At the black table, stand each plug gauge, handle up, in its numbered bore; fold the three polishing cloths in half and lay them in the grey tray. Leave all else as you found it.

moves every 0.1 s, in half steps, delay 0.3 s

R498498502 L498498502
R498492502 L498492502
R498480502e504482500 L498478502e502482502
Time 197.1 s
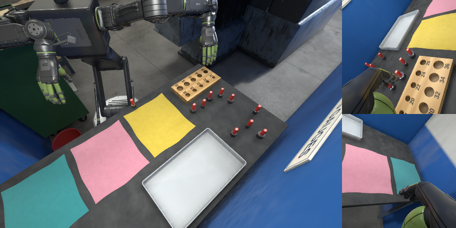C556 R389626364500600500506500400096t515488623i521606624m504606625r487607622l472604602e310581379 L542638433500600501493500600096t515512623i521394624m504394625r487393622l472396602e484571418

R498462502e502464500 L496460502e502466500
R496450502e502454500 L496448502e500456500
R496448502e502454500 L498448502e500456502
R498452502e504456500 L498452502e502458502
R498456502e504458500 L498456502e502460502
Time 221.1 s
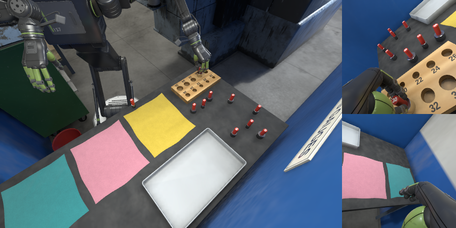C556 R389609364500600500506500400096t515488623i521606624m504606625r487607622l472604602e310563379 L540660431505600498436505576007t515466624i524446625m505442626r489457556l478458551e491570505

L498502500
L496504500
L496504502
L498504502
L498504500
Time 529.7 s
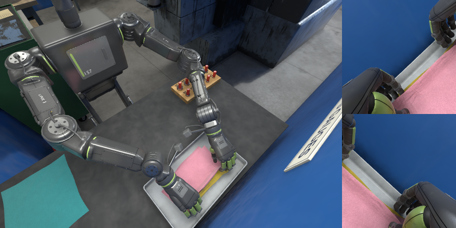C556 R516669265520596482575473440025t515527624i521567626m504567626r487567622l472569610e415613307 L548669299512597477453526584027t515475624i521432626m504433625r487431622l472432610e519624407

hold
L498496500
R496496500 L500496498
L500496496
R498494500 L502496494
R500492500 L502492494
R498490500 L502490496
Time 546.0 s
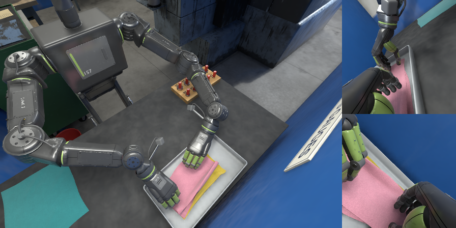C556 R497670273512598486577482438027t515526624i521568626m504568625r488568622l472570609e397609296 L519671308486597479555526580059t515490625i521417625m504416625r488416621l472413609e517628406

R498496500 L498504504
R498490500 L498500504
R498482502t499499500 L498496502t500504500
R498476502t500501500 L498490502
R498468502t501501500 L498482504
R496462502 L498476504t500499500
R490458504t501501500 L498472502t500497500
R480458503 L498470502
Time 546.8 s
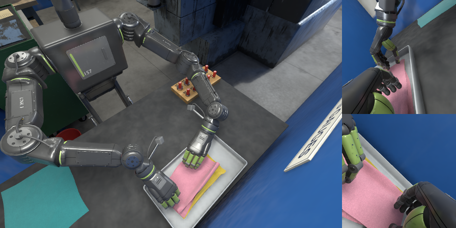C556 R497668272512598487577482439028t514525624i521568626m504568625r488568622l472570609e397607296 L519670308485597479555525580062t515493625i521417625m504416625r488416621l472413609e517628406

R462468505 L496464502
R446478506 L496462504
R432490510502502502500 L494464512502492500500
R426494510 L489468520502482500500
R422496510504502502500 L487476528504476500500
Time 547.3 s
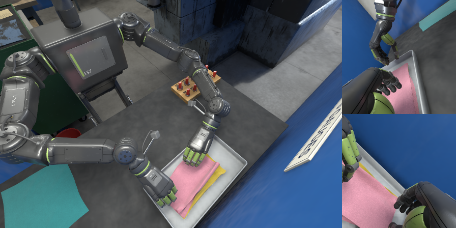C556 R493658273512598486577482439026t515526624i521568626m504568625r488568622l472570609e391601293 L519663309485597479555526580060t515491625i521417625m504416625r488416621l472413609e519625407

R422498512504502504500 L485484534506474500500
R422498510504502504500 L485490536504474500500e519486551
R422498510504502502500 L485494538504474500500e517484550
R420498510504502502500 L485496538506474500500e513484544
R420498510504502504500 L483498536506474500500e511484542
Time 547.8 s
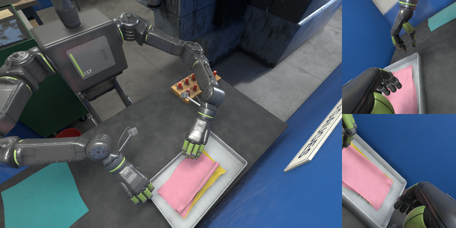C556 R473657275510599488576485437026t515526624i521568626m504568625r488568622l472570609e373599289 L517656314489597480541523588060t515491625i521417625m504416625r488416621l472413609e524622418

R422496510 L483496536504474500500
R422498510504502502500 L485496538504474500500
R422498512504502504500 L485496536504474502500
R422498512504502504500 L485498536506474502500
R422498510 L485498538508474500500
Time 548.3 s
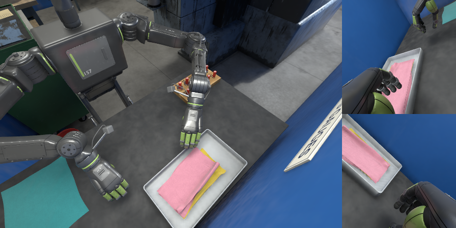C556 R451656278508599491575488435026t515526624i521568626m504568625r488568622l472570609e353599290 L513656324495598482518519597060t515491625i521417625m504416625r488416621l472413609e527618431

R422498510502502502500 L485498538506474500500
R422496510504502504500 L483498536506474500500
R422496510504502504500 L485498536506472500500
R424498510504502502500 L485496536506472500500
R428500510504502502500 L487496536504474500500
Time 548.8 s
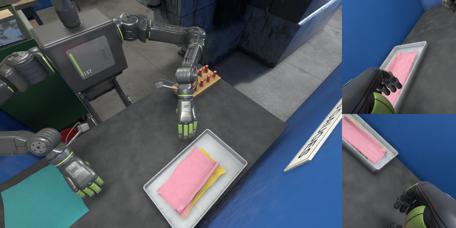C556 R429656280506600493574491433026t515526624i521568626m504568625r488568622l472570609e332599297 L509655334499599486493514599060t515491625i521417625m504416625r488416621l472413609e528616438

R436504508502502502500 L487496536504476500500
R442510506502502502500 L487498534506476500500
R452520505502502502500 L489498530506478500500
R460524503502502502500 L489498526504480500500
R470524501 L491498524504484500500
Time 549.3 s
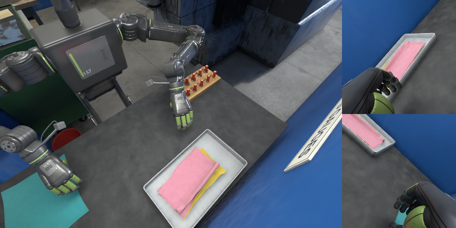C556 R409657283503600496573495432026t515526624i521568626m504568625r488568622l472570609e313601309 L506655344502599490468510594060t515491625i521417625m504416625r488416621l472413609e528616442

R478522499502500502500 L491498520504488500500
R482520499 L494498516502490500500
R486516502 L496498514502492500500
R490508502 L498500510502494500500
R494504502 L498498508
